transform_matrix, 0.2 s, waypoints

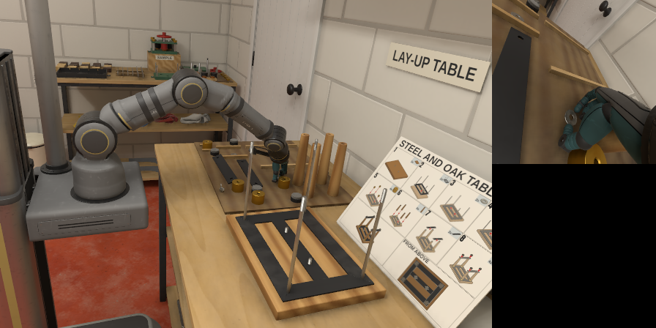R 635 84 7, 0 0 -100, 75 67 0, 16, tips 14 20 91, 14 59 91, 5 37 62. Base. Camera 93 -968 571, 34 85 -40, 94 -33 9
matrix: -0.666 0.746 0.000 0.635 0.746 0.666 0.004 0.084 0.003 0.002 -1.000 0.007; gripper: 0.016; thumb: 0.014 0.020 0.091; index: 0.014 0.059 0.091; middle: 0.005 0.037 0.062
base: 0.000 0.000 0.000

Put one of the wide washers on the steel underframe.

matrix: -0.667 0.745 -0.001 0.635 0.745 0.667 0.003 0.085 0.003 0.001 -1.000 0.007; gripper: 0.009; thumb: 0.015 0.024 0.091; index: 0.015 0.051 0.092; middle: 0.005 0.037 0.063
base: 0.000 -0.001 0.001
